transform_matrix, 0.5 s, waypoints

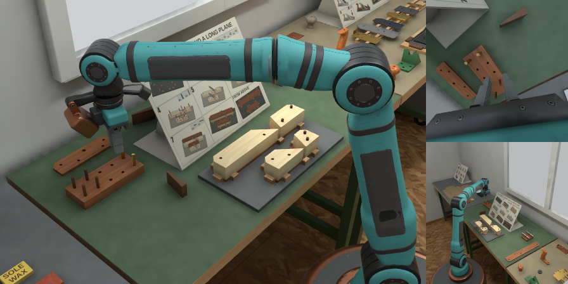R 777 59 991, -1 -1 -100, -65 76 0, 26. Base. Camera 340 978 1730, 17 -79 -60, -98 -20 -1
matrix: -0.764 -0.646 -0.006 0.777 -0.646 0.764 -0.006 0.059 0.008 0.000 -1.000 0.991; gripper: 0.026
base: 0.000 0.000 0.000

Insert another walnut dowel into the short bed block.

matrix: -0.764 -0.646 -0.002 0.824 -0.646 0.764 -0.002 0.097 0.003 0.000 -1.000 0.959
